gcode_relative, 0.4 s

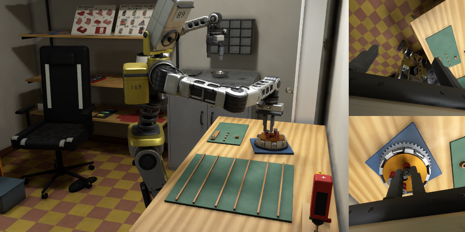R 509 -192 97, -1 0 -100, -83 55 0, 17. L 378 331 351, 0 0 -100, 35 -94 0, 110. Base. Camera -76 -1640 640, 11 95 -30, 99 -12 -1

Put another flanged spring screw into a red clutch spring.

T1 G91 G1 X0.1 Y0.3 Z-3.6 A0.0 B0.0 C0.0 S7.1
